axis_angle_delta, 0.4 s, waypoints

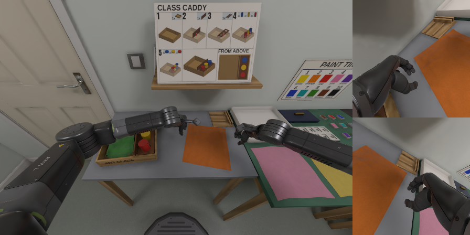R 470 -326 87, 1 9 -100, 99 -15 0, 27, tips 15 26 124, 23 68 125, 7 68 125, -10 40 66, -22 39 59. L 530 -37 87, -2 -9 -100, -97 26 0, 26, tips 15 -26 124, 24 -67 125, 7 -67 125, -10 -40 65, -21 -39 59. Base. Head 0 42. Camera 94 -2 612, 72 0 -70, 0 -100 0

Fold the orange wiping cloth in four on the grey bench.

right position: 1.2 3.6 -3.9; rotation: -0.84 -0.30 0.46 1.7; gripper: 2.7; thumb: 0.0 -0.1 0.0; index: 0.0 0.0 0.0; middle: 0.0 0.1 0.0; ring: 0.0 0.0 -0.1; little: 0.0 0.0 0.0
left position: -0.6 -3.0 -4.0; rotation: 0.79 -0.38 0.48 2.0; gripper: 2.6; thumb: 0.0 0.0 0.0; index: 0.0 0.0 0.0; ring: 0.0 0.0 0.0; little: 0.1 0.0 0.0
base: 0.0 0.0 0.0
